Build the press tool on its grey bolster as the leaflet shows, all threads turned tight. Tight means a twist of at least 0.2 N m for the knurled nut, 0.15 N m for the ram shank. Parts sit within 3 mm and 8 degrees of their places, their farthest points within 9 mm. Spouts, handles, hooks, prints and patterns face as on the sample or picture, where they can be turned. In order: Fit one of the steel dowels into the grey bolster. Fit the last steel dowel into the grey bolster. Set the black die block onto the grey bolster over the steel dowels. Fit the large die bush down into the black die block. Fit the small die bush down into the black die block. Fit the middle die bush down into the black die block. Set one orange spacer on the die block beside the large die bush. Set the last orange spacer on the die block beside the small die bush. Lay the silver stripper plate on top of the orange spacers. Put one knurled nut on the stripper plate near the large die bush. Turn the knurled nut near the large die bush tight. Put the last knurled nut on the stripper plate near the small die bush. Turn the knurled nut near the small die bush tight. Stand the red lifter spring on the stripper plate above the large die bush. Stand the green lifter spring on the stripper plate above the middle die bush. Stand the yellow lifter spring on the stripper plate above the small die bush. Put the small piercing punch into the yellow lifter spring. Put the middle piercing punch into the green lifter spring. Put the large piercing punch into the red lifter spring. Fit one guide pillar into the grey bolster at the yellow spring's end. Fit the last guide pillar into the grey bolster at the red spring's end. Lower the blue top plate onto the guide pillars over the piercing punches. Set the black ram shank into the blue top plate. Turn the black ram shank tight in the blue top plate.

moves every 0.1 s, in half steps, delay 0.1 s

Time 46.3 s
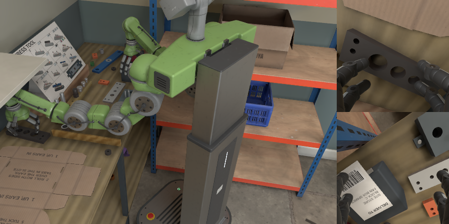C539 R453724627500600500436500423126t518426647i518574647m482574647r482426647e510686580 L342739507500599515405505470080t518548647i518453647m482452647r482548647e416698484

L495502506486444498500
L496502513486444498500
L499500516486444498500
L503496514489442498500
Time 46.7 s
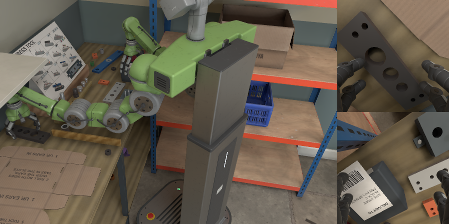C539 R453724627500600500436500423126t518426647i518574647m482574647r482426647e510686580 L341740507499600506422503438085t518550647i518450647m482449647r482551647e415697487

L506494508493440499500
L507490504499444499500
L510492501501450499500
L507498498500464500500
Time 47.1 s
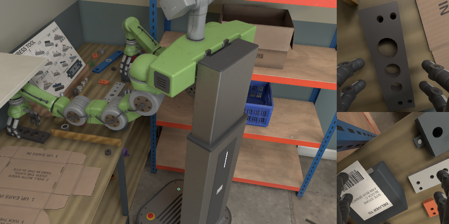C539 R453724627500600500436500423126t518426647i518574647m482574647r482426647e510686580 L341739510500600500459500409085t518550647i518450647m482449647r482551647e414697490

L506506500500478500500
hold
L504500498
L504498498
